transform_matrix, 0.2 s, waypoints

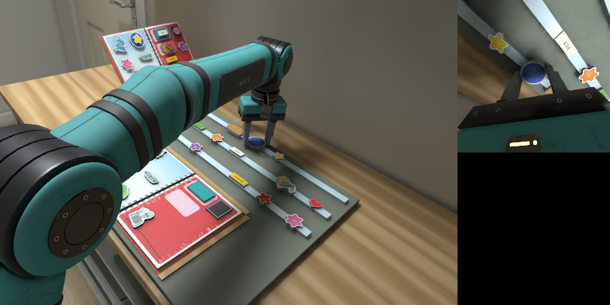R 940 179 36, 0 0 -100, -80 60 0, 51. Camera 345 -199 492, 64 50 -59, 66 -74 9
matrix: -0.599 -0.800 0.001 0.940 -0.800 0.599 0.003 0.179 -0.003 0.001 -1.000 0.036; gripper: 0.051

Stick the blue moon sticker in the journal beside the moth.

matrix: -0.599 -0.800 0.000 0.940 -0.800 0.599 0.002 0.180 -0.002 0.001 -1.000 0.036; gripper: 0.011
